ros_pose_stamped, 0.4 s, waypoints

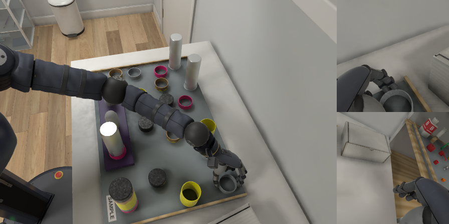R 465 -197 253, 0 0 -100, 100 0 0, 96, tips 15 -12 123, 21 106 124, 4 106 125, -13 107 122, -28 104 102. L 762 172 33, 16 -44 -88, -94 -34 0, 56, tips 15 -12 125, 24 -82 126, 6 -83 126, -10 -40 66, -21 -39 60. Base. Camera 604 -95 772, -11 56 -83, 98 22 2
right_pose: {position: {x: 0.4649, y: -0.1972, z: 0.2532}, orientation: {x: -0.708, y: -0.707, z: 0.000, w: 0.000}}
right_gripper: {position: 0.0960}
right_thumb: {thumb_x: 0.0149, thumb_y: -0.0120, thumb_z: 0.1231}
right_index: {index_x: 0.0211, index_y: 0.1056, index_z: 0.1242}
right_middle: {middle_x: 0.0039, middle_y: 0.1063, middle_z: 0.1253}
right_ring: {ring_x: -0.0125, ring_y: 0.1067, ring_z: 0.1216}
right_little: {little_x: -0.0282, little_y: 0.1043, little_z: 0.1022}
left_pose: {position: {x: 0.7620, y: 0.1719, z: 0.0326}, orientation: {x: 0.796, y: -0.555, z: 0.198, w: 0.138}}
left_gripper: {position: 0.0559}
left_thumb: {thumb_x: 0.0151, thumb_y: -0.0117, thumb_z: 0.1245}
left_index: {index_x: 0.0243, index_y: -0.0817, index_z: 0.1255}
left_middle: {middle_x: 0.0064, middle_y: -0.0835, middle_z: 0.1255}
left_ring: {ring_x: -0.0098, ring_y: -0.0400, ring_z: 0.0658}
left_little: {little_x: -0.0209, little_y: -0.0387, little_z: 0.0599}
base: {forward: 0.0000, left: 0.0000, turn_left: 0.000}

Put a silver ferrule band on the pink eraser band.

right_pose: {position: {x: 0.4648, y: -0.1972, z: 0.2532}, orientation: {x: -0.708, y: -0.707, z: 0.000, w: 0.000}}
left_pose: {position: {x: 0.7621, y: 0.1719, z: 0.0315}, orientation: {x: 0.796, y: -0.555, z: 0.198, w: 0.137}}
left_gripper: {position: 0.0393}
left_thumb: {thumb_x: 0.0152, thumb_y: -0.0218, thumb_z: 0.1236}
left_index: {index_x: 0.0232, index_y: -0.0761, index_z: 0.1245}
left_middle: {middle_x: 0.0063, middle_y: -0.0792, middle_z: 0.1246}
left_ring: {ring_x: -0.0098, ring_y: -0.0400, ring_z: 0.0628}
left_little: {little_x: -0.0209, little_y: -0.0387, little_z: 0.0569}
base: {forward: -0.0001, left: 0.0000, turn_left: 0.000}
